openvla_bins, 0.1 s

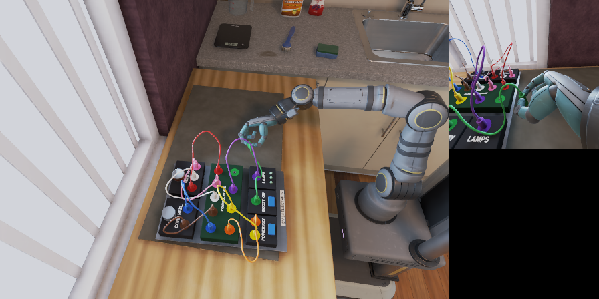R 75 -8 809, -30 95 6, -92 -30 24, 1, tips 15 29 90, 15 49 92, 6 38 53. Base. Camera 1623, -1 -61 -79

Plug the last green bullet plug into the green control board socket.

122 135 124 118 126 130 0 128 127 129 128 130 129 128 128 128 128 128 128
